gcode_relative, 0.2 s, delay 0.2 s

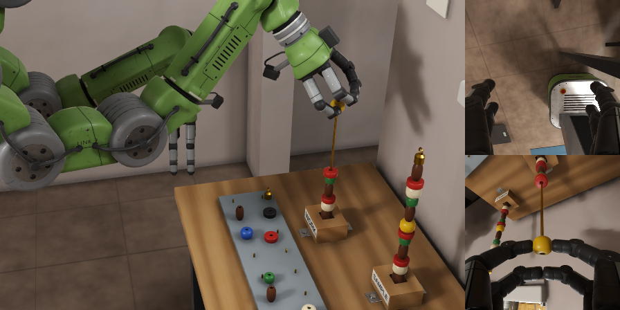R 667 -35 275, 61 -23 -76, 34 94 -1, 18, tips 18 -17 131, 18 18 131, -18 7 126, -18 -7 126. L 383 271 4, 0 0 -100, -5 -100 0, 126, tips 18 74 147, 18 -74 147, -18 -74 147, -18 74 147. Base. Camera 384 -1052 843, 7 84 -54, 100 -8 0

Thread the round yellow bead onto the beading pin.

T1 G91 G1 X-0.3 Y-0.3 Z-37.7 A0.0 B0.0 C0.0 S2.9
